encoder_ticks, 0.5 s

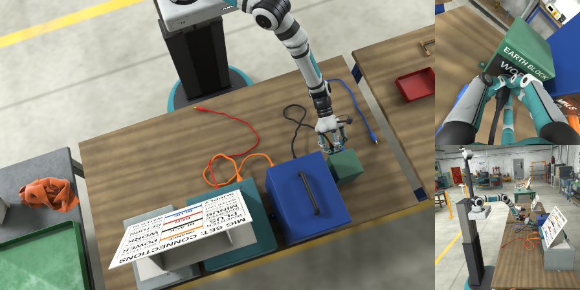R joints -40 87 64 60 -43 80, 732 373 87, 88 -3 -47, -18 -94 -27, 17, tips 0 -13 145, 8 -3 143, 7 10 145, -13 21 146, -23 -8 145. Torso joints 916. Base. Camera 1053 -79 1490, -34 1 -94, 30 95 -10
1591,3039,2771,2730,1559,2954,17,0,-13,145,8,-3,143,7,10,145,-13,21,146,-23,-8,145,916,0,0,2048

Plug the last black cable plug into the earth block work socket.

1579,3019,2815,2727,1544,2975,21,0,-15,145,10,-3,143,8,12,145,-14,23,146,-24,-10,145,916,0,0,2048
